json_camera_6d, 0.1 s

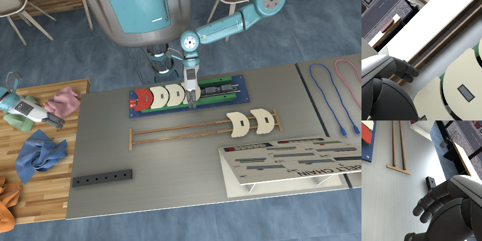R -489 2 680, 10 36 93, 86 43 -26, 27, tips 15 26 124, 23 68 125, 6 68 125. L 42 -123 777, 8 36 93, -10 -93 37, 96, tips 15 20 119, 21 -114 119, 4 -115 121. Base. Camera 736, -10 -37 -93
{"right": {"position": [-0.489, 0.002, 0.680], "rotation": [0.496, -0.825, 0.272, 0.863, 0.433, -0.260], "gripper": 0.027, "thumb": [0.015, 0.026, 0.124], "index": [0.023, 0.068, 0.125], "middle": [0.006, 0.068, 0.125]}, "left": {"position": [0.042, -0.123, 0.777], "rotation": [-0.992, 0.118, 0.038, -0.096, -0.925, 0.367], "gripper": 0.096, "thumb": [0.015, 0.020, 0.119], "index": [0.021, -0.114, 0.119], "middle": [0.004, -0.115, 0.121]}, "base": [0.000, 0.000, 0.000]}

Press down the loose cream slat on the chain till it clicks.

{"right": {"position": [-0.489, 0.003, 0.680], "rotation": [0.496, -0.825, 0.272, 0.863, 0.433, -0.259], "gripper": 0.028, "thumb": [0.015, 0.025, 0.124], "index": [0.023, 0.068, 0.125], "middle": [0.006, 0.068, 0.125]}, "left": {"position": [0.053, -0.087, 0.765], "rotation": [-0.990, 0.130, 0.046, -0.103, -0.921, 0.375], "gripper": 0.096, "thumb": [0.015, 0.020, 0.118], "index": [0.021, -0.114, 0.119], "middle": [0.004, -0.115, 0.121]}, "base": [0.000, 0.000, 0.000]}
